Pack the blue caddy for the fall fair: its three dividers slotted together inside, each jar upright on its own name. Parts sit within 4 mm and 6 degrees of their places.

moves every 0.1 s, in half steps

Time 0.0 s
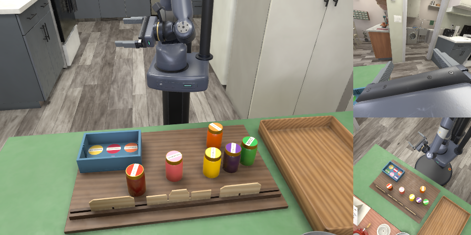C536 R450576487402507518513462591110e499502523

R499500501
B501498504
B503493515
B506486531
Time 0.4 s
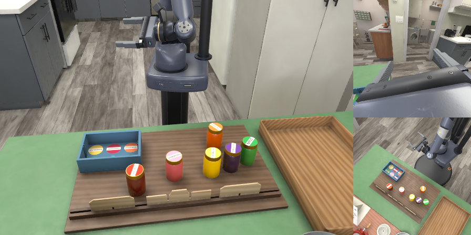C536 R450576486401507516512462592110e498502523

B509480545
B511475556
B513472564
B514469569
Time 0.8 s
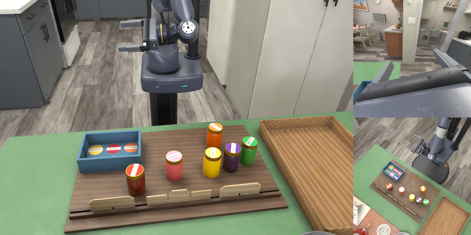C536 R452576474400507497494462592110e493502520

B515468572
B515470569
B513472564
B511476555
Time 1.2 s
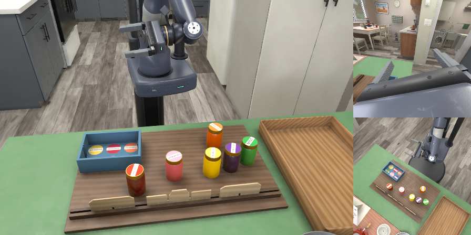C536 R456576461403507477476462589110e487502515

B509481543
B506487530
B502493515
hold
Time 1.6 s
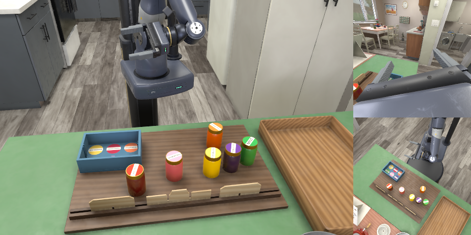C536 R459576457405507469469462587110e485502512

hold
hold
hold
R501504493500502497460
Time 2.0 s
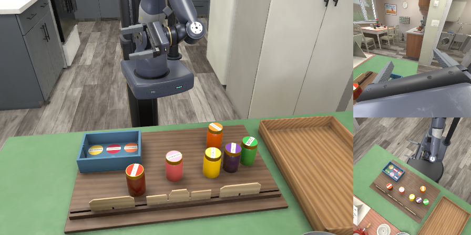C536 R459576457405507469469462587110e485502512

R506510484500502494460
R514522464498506490460
R522536444498510485460
R529548427499512477460
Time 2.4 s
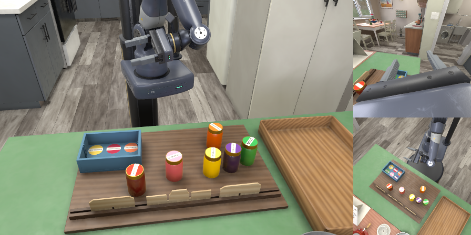C536 R463582448404516475471466589073e489504505

R535552418499514475460
R537554415497514473460
R539554413496512475468
R537554415495512473500
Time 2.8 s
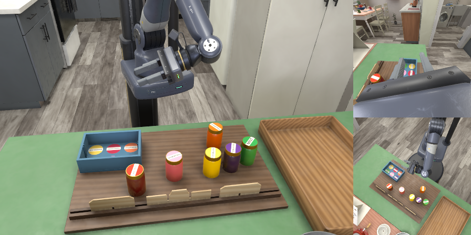C536 R471594429407534485475473593037e496511489

R539556413496512472500
R539554413496510472500
R539554413495510473500
R539552416495508473500
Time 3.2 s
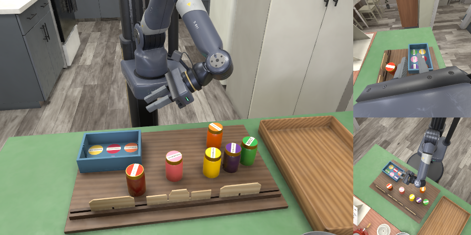C536 R479606409415551491479482596028e500521475

R539552413495508473500
R539552413495508473500
R540554412493508472500
R541552413493508472500
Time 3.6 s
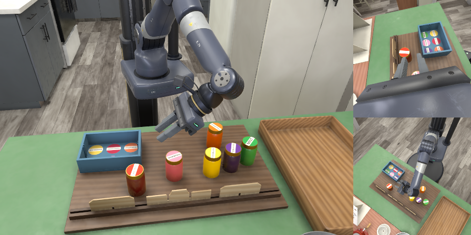C536 R488618389426567494483490598028e502534462

R541552413492508473500
R540556418493506475500
R536558425493504475500
R527554441493504480500
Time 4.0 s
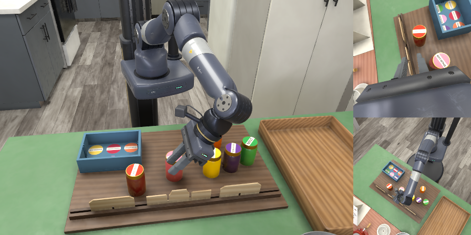C536 R496629373438578494487497599028e503553450

R518548460495502487500
R512538478
R504524493498500496500
R501512499
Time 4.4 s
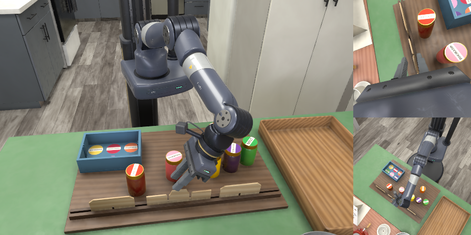C536 R499638367443582493488500599028e504563446

R500506500
hold
hold
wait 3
R497498503
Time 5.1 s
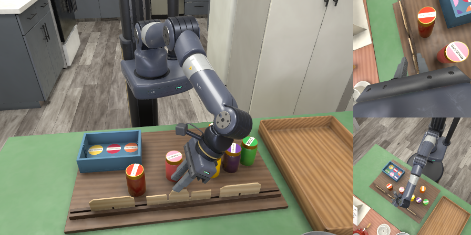C536 R499638367443582493488500599028e504563446

R497496503
hold
hold
hold
R499504501
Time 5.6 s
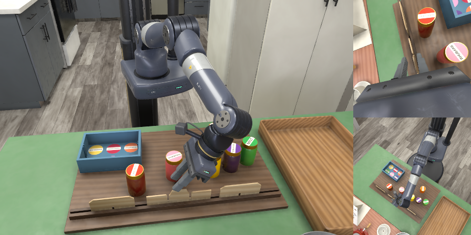C536 R499638367443582493488500599028e504563446

R499512501
R500528503
R503540503
R504544501
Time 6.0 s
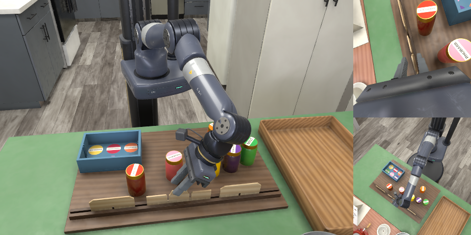C536 R499644367443582493488500599028e504566445

R503542500497500500500
R501528501
R500516503
hold
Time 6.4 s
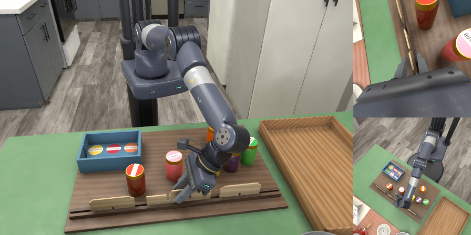C536 R500651367443582493488501599028e505570444

hold
hold
R499498501500500500472
hold
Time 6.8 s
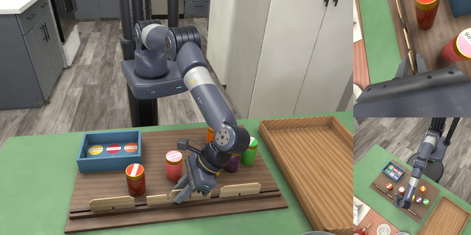C536 R500651367443582492488501599019e505570444

hold
hold
hold
hold
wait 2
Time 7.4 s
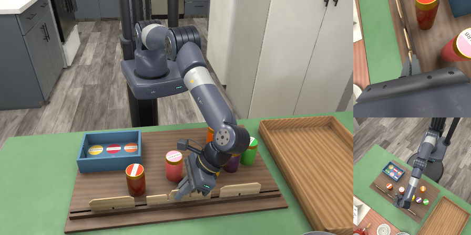C536 R500651367443582492488501599003e505570444

R499492501
R497480503
R496456504
R493432505
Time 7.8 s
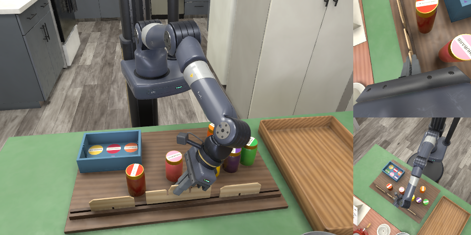C536 R499645368443582492488501599003e505566445

R485416513
R474406522500502500500
R459412536
R444430546
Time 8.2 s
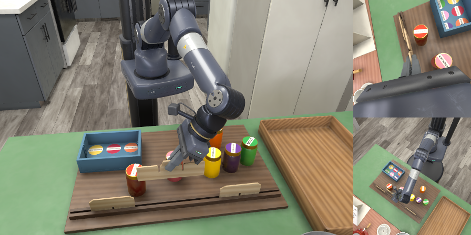C536 R492626374443582492489501599003e501549451

R432450557
R426472563503502500500
R422492567
R421506569
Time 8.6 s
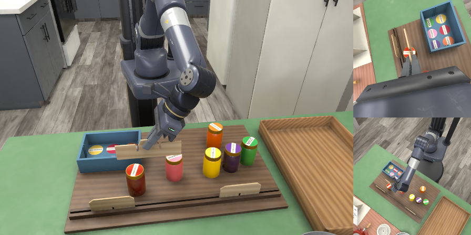C536 R479621386443582494489500599003e492532460

R421518569
R424526566500502500500
R424528566
R425528564
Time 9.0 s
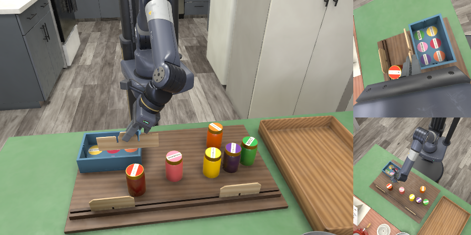C536 R462627400443582494490500599003e484523467

R426530563
R430528558
R445520548500502500500
R459514536
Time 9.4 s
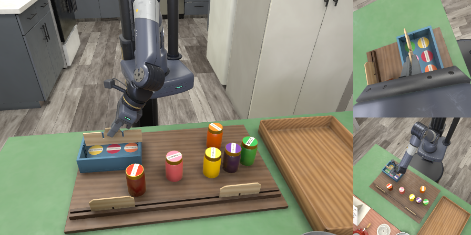C536 R447633414443582494491501600003e477520470

R473510524
R484506515
R492502509
R496500504
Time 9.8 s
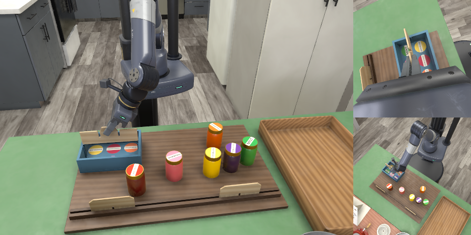C536 R444634417443582495491500600003e475519471

R497500503
R499500501
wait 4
R499504501
R499510501501500501500
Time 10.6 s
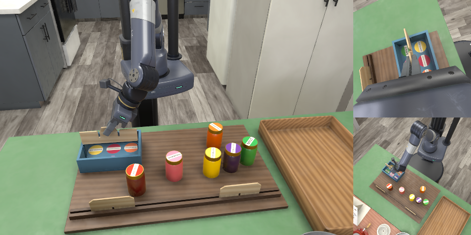C536 R443635417443582495491500600003e475519470

R499514501
R499512501
R500508503
hold
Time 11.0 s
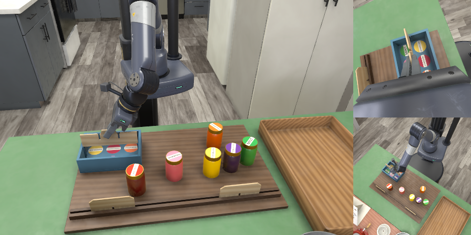C536 R443637417443582495491500600003e475521469

hold
hold
R499504501
R499514501
R499528501
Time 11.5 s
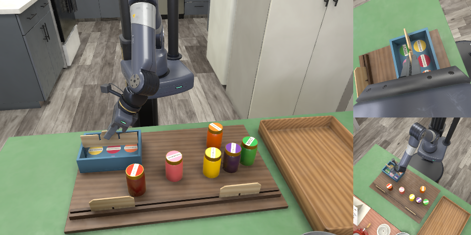C536 R443639417443582495491500600003e475522468

R500536500
R500538500
R500534500
R499524501
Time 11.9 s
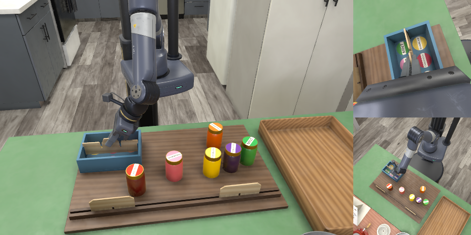C536 R443647417443582495491499600003e476527462

R500512503
R501504501
hold
hold
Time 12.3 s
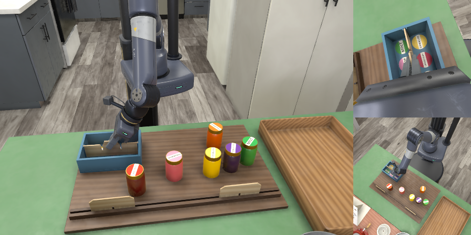C536 R444649417443582495491500600003e476528461

R499498501
R499498501500500500525
hold
hold
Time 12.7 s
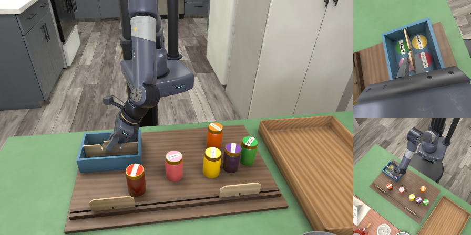C536 R443649417443582495491500600022e476528461

hold
hold
hold
hold
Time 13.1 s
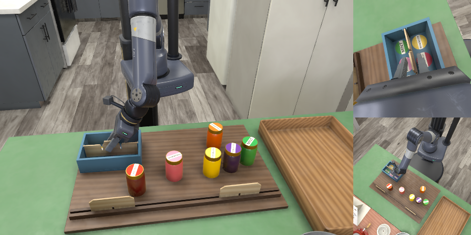C536 R443649417443582495491500600028e476528461

hold
R499492501
R499482501
R499458501
R500438500
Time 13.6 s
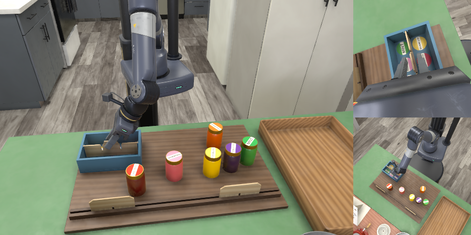C536 R443644417443582495491500600028e475525464

R504438490500500494500
R509454473501500490500
R516480444502500483500
R526502418503500473500
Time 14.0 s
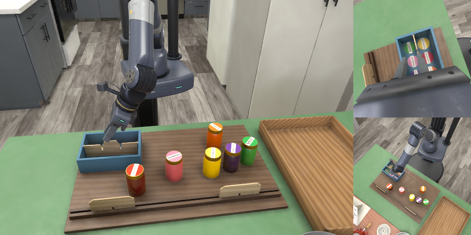C536 R445635410449586496491500600028e474521468

R531514404504500469500
R532518399503498467500
R534518401503498467500
R532516402503500467500
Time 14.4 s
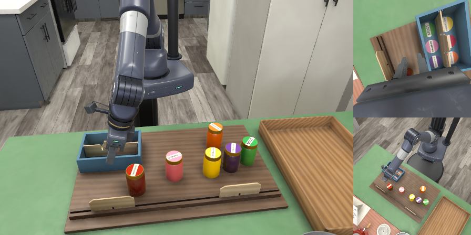C536 R452638388471596498490499600028e471532457

R531514404503500467500
R530514411501498469500
R524512427502498474500
R517508445501500482500
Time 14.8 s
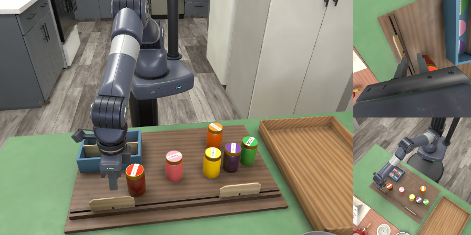C536 R458641369493600500489499599028e468549446

R513504465501500487500
R508502480500500492500
R504500490
R501498496
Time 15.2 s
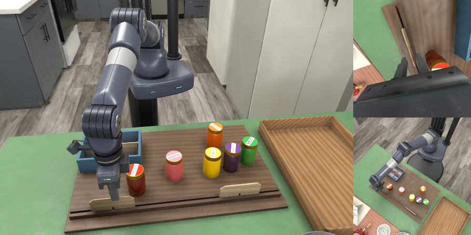C536 R460642363500600500489500599028e467557443

hold
hold
hold
R499502501
R499510501
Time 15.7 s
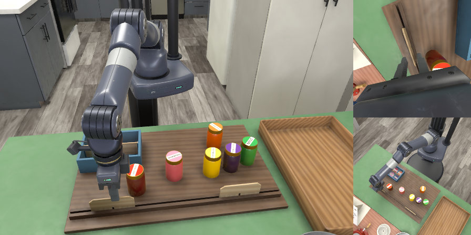C536 R460642362500600500489500599028e467557442

R500524500501500499500
R501534501
R501538501
R500534503
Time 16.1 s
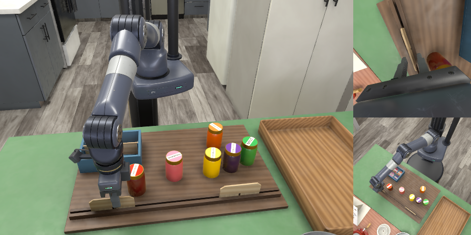C536 R460648362501600501489499599028e466562441

R500524503
R500512503
hold
R500500500
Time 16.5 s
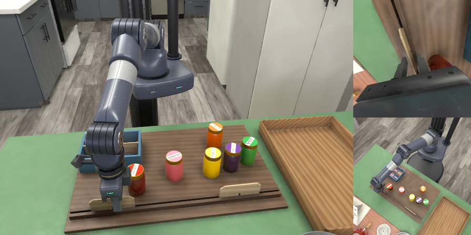C536 R460653362501600501489499599028e466563440

hold
hold
R500496503499500499472
hold
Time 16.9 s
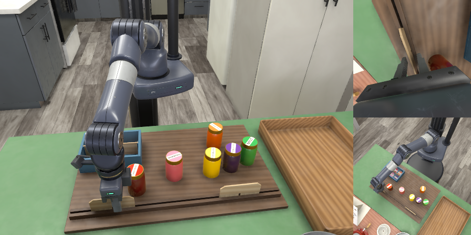C536 R461653362501600500489500599028e466563440

R499498501
hold
hold
hold
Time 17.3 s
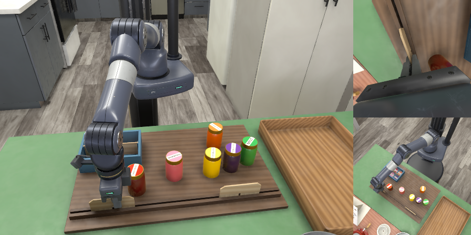C536 R460653362501600500489500599003e466563440

hold
hold
R500490503
R500478503
R497452506500504500500
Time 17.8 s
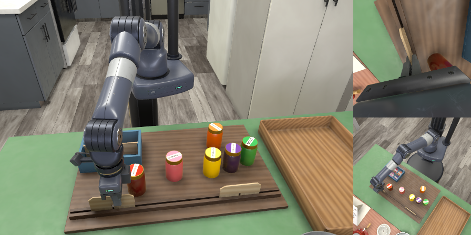C536 R460650362502600500489500599003e466562441

R496428513500510500500
R495416526501522501500
R496420537501530501500
R495438541500534500500
